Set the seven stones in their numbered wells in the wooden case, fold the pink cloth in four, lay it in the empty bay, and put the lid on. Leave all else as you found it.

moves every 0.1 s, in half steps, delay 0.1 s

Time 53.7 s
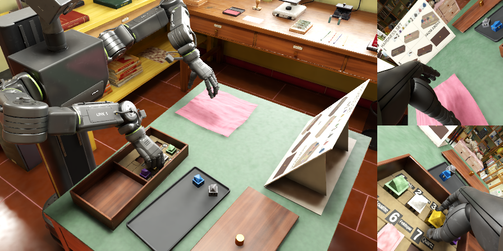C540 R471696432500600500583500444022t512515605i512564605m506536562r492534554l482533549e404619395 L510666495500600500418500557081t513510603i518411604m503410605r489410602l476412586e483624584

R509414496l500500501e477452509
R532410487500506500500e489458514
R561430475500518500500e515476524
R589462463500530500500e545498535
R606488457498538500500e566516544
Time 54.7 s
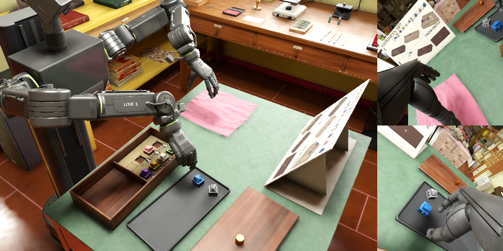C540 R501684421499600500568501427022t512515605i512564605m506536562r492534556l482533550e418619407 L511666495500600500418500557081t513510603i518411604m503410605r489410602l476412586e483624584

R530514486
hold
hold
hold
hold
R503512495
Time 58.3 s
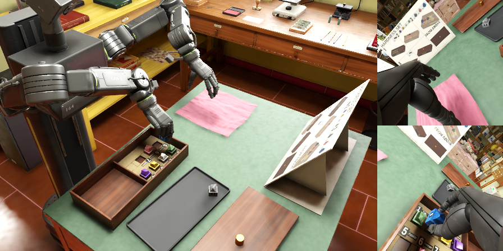C540 R478681452501600500579499439011t513523604i513556605m506538553r492535547l482535543e414606412 L510666495500600500418500557081t513510603i518411604m503410605r489410602l476412586e483624584

R462546541e524508522
R481538518e518514510
Re511512505
R496508501502500500500
hold
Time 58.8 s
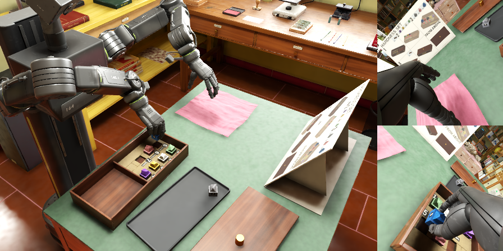C540 R472687460500600500581500442012t513523604i513556605m506538553r491535547l482536543e417605417 L511666495500600500418500557081t513510603i518411604m503410605r489410602l476412586e483624584

R496500499
hold
R498508502
R497522503500502500500
R497534503
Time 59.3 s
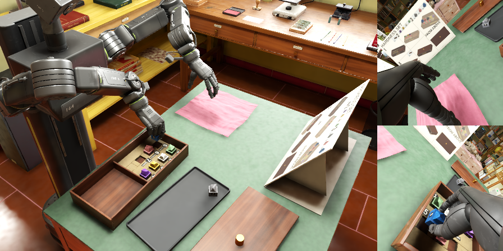C540 R471688460500600500581500442012t513523604i513556605m506538553r491535547l482536543e417606417 L510666495500600500418500557081t513510603i518411604m503410605r489410602l476412586e483624584

R495538503
R495536503
R496532501
R496526499
R498516500e509506506
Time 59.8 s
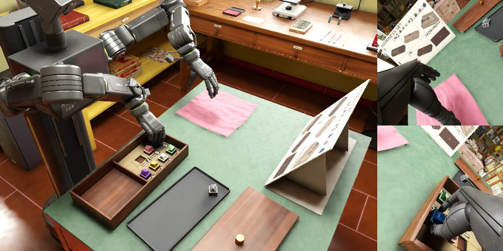C540 R471695460500600500581500441012t513523604i513556605m506538553r491535547l482536543e421610418 L510666495500600500418500557081t513510603i518411604m503410605r489410602l476412586e483624584

hold
hold
hold
hold
hold
hold
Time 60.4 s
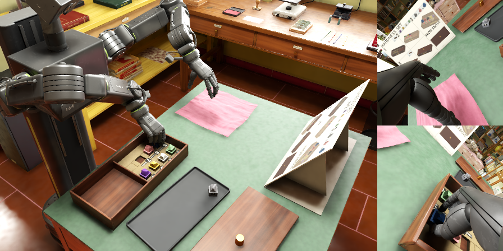C540 R471697460500600500581500441012t513523604i513557605m506538553r491535547l482536543e422610419 L510666495500600500418500557081t513510603i518411604m503410605r489410602l476412586e483624584

Rt502514496i502486496r500501500
Rt501505499i501495499
Rt500499500i500501500r500499500
Rt500499500i500501500r500499500
Rt500498500i500502500
Rt500498500i500502500
Rt500494500i500506500m500500501r500500501l500499501
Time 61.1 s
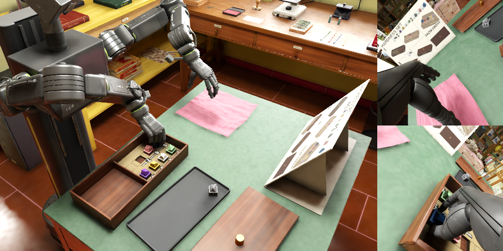C540 R471697460500600500581500441015t512521605i513559605m506538553r491535547l482536543e422610419 L510666495500600500418500557081t513510603i518411604m503410605r489410602l476412586e483624584

Ri500507500m500499505r500500503l500500502
Ri500507500r500499503l500499503
Ri500505500m500500505r500499506l501498505
R498496500m500500505
R498478500l500500502
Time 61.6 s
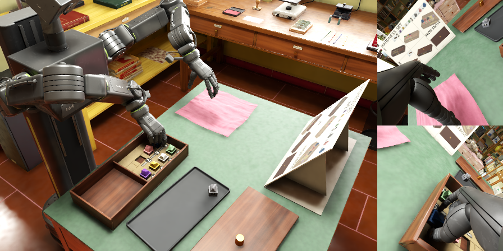C540 R471697460500600500581500441024t512515605i513567605m506537558r492534552l482534547e422610419 L510666495500600500418500557081t513510603i518411604m503410605r489410602l476412586e483624584

R498456498i500498500m499499503r500500502l500500501
R504426491i500497500l500500501
R513406480i500497500m500500501l501499502
R532420458500488500500i500498500m500500501r500500501l500500501e454470467
R549446437500474500500l500500501e455492453
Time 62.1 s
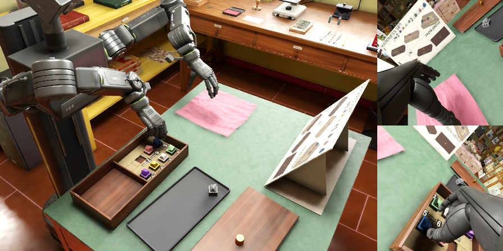C540 R473686459500600500581500441023t512515605i513565605m505537562r492533555l482533550e418606417 L510666495500600500418500557081t513510603i518411604m503410605r489410602l476412586e483624584

R568474417500462500500e462516440
R578490403500456498500e469534438
R584498394498454498500e477542441
R587500391498454498500e483548449
R587502389498456498500e491552457
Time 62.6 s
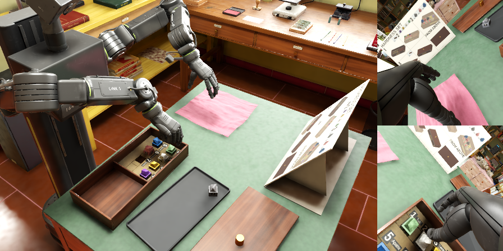C540 R487681442499600500593501464023t512515605i513564605m505536562r492534556l482533550e410608407 L511666495500600500418500557081t513510603i518411604m503410605r489410602l476412586e483624584

R587500391500456498500
R581502398500456498500
R575504406498456498500
R572514410499468496500
R572524408
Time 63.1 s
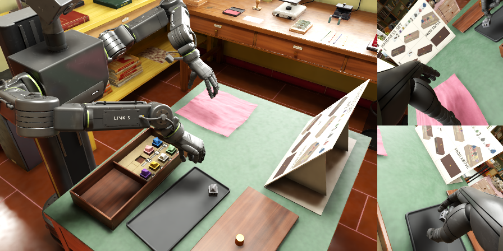C540 R503681422499600500600501493023t512515605i513564605m505536562r492534556l482533550e410619399 L510666495500600500418500557081t513510603i518411604m503410605r489410602l476412586e483624584

R564528418500492498500
R550528435
R529520462
hold
R503504495
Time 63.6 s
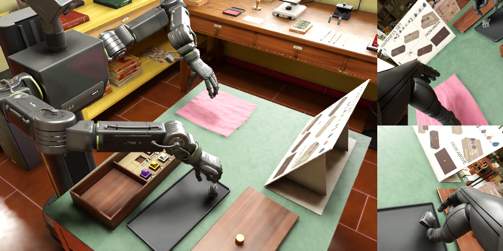C540 R514686408499600500600501499023t512515605i513564605m505536562r492534556l482533550e417632401 L511666495500600500418500557081t513510603i518411604m503410605r489410602l476412586e483624584

hold
hold
hold
R504510501500502500500
R510522500e517512516
R515538499498504500500
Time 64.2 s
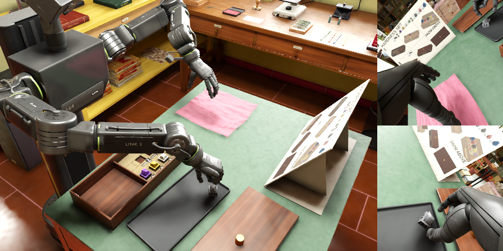C540 R515687408500600500600500499023t512515605i513564605m505536562r492534556l482533550e418634402 L510666495500600500418500557081t513510603i518411604m503410605r489410602l476412586e483624584

R517548498
R511550498
R504546499
R500530500500500498500
R498516500
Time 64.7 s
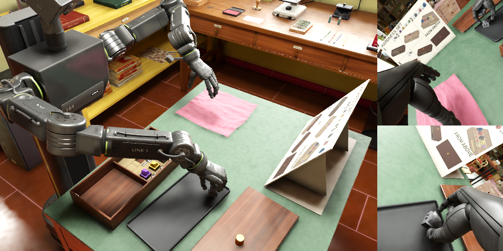C540 R518696408500600499600500497023t512515605i513564605m505536562r492534556l482533550e421638404 L511666495500600500418500557081t513510603i518411604m503410605r489410602l476412586e483624584

hold
Rt500503500i500497500
Rt500508500i500492500
Rt500512500i500488500
Rt500512500i500488500
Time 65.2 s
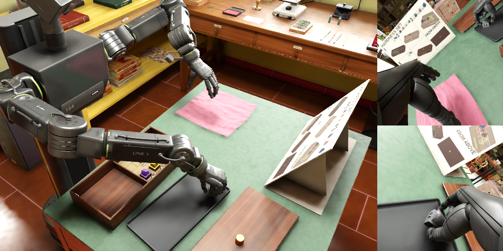C540 R518698408500600500600500497019t512517605i513561605m505536562r492534556l482533550e421639404 L510666495500600500418500557081t513510603i518411604m503410605r489410602l476412586e483624584

Rt500504499i500496499
Rt501510496i501490496m500500498r500500498l500500498
Rt502516494i503483493m500500497l501500498
Rt502517494r500500497
R496494501t502518495i503483495m500500497l501500498
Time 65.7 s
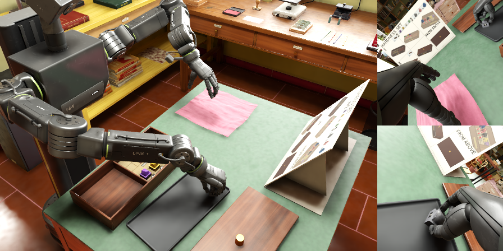C540 R518698408500600500600500497012t512522604i512556605m505537561r492534554l482533549e421639404 L511666495500600500418500557081t513510603i518411604m503410605r489410602l476412586e483624584

R496478501m500500497r500500498
R494454501r500500498l500500498
R486420507m500500497r500500498l500500498
R472400516500502500500e475436486
R446408529500512500500m500500498r500500498l500500498e458414478
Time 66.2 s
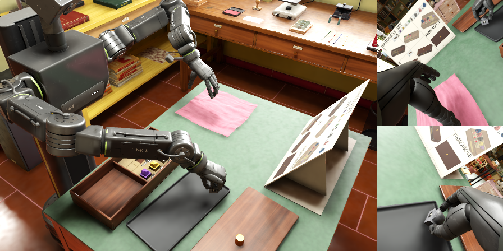C540 R518692408500600500600500497011t512523604i513556605m505537557r492533551l482533546e420637404 L511666495500600500418500557081t513510603i518411604m503410605r489410602l476412586e483624584

R420434543500524500500m500500498r500500498e444406475
R397466556500534500500e437402479
R380486565502536500500e436410485
R371496571502536500500m500501499r500501499l500501499
R368500572502536500500
